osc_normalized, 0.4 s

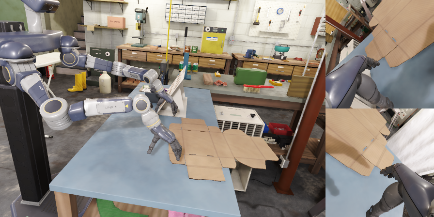R 708 -283 66, -6 -9 -99, 100 6 -6, 96, tips 15 -12 123, 21 104 125, 4 106 125, -12 107 122, -28 103 103. L 683 153 63, -7 9 -99, -100 -5 6, 96, tips 15 12 123, 21 -104 125, 4 -107 125, -13 -107 121, -28 -103 103. Base. Camera 731 -1023 575, -5 92 -38, 99 9 7

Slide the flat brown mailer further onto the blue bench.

[0.086, 0.021, -0.188, 0.000, 0.000, 0.000, -1.00, 0.000, 0.000, 0.000, 0.000, 0.000, 0.000, 0.000, 0.000, 0.000, 0.000, 0.000, 0.000, 0.000, 0.000, 0.000, 0.086, -0.002, -0.188, 0.001, -0.003, 0.014, -1.00, 0.000, 0.000, 0.000, 0.000, 0.000, 0.000, 0.000, 0.000, 0.000, 0.000, 0.000, 0.000, 0.000, 0.000, 0.000, 0.000, 0.000, 0.000]
